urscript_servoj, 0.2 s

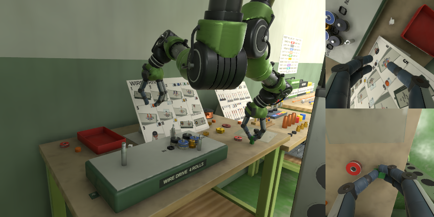R joints 101 -42 112 39 -81 69, 135 -303 38, 0 0 -100, -100 0 0, 3, tips 0 -11 145, 12 6 146, -12 14 147. L joints -38 2 105 -31 -82 -130, 459 3 190, 1 0 -100, 96 26 1, 29, tips 0 23 145, 12 -22 146, -12 -23 146. Torso joints 828. Base. Camera -65 609 360, 59 -77 -24, -79 -62 3
servoj([1.7648, -0.7357, 1.9487, 0.6888, -1.4163, 1.1968]) # right
rq_move(248) # right
set_thumb([0.000, -0.011, 0.145]) # right
set_index([0.012, 0.006, 0.146]) # right
set_middle([-0.012, 0.014, 0.147]) # right
servoj([-0.6547, 0.0341, 1.8410, -0.5489, -1.4251, -2.2653]) # left
rq_move(197) # left
set_thumb([0.000, 0.023, 0.145]) # left
set_index([0.012, -0.022, 0.146]) # left
set_middle([-0.012, -0.023, 0.146]) # left
set_torso([0.828])
set_base([0.000, 0.000, 0.0000])

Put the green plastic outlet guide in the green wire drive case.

servoj([1.5710, -0.7088, 1.9893, 0.7119, -1.4011, 1.3225]) # right
rq_move(255) # right
set_thumb([0.000, -0.006, 0.143]) # right
set_index([0.012, 0.003, 0.145]) # right
set_middle([-0.012, 0.008, 0.145]) # right
servoj([-0.6464, 0.0320, 1.8193, -0.5871, -1.4540, -2.1762]) # left
rq_move(196) # left
set_thumb([0.000, 0.024, 0.146]) # left
set_index([0.012, -0.022, 0.147]) # left
set_middle([-0.012, -0.022, 0.146]) # left
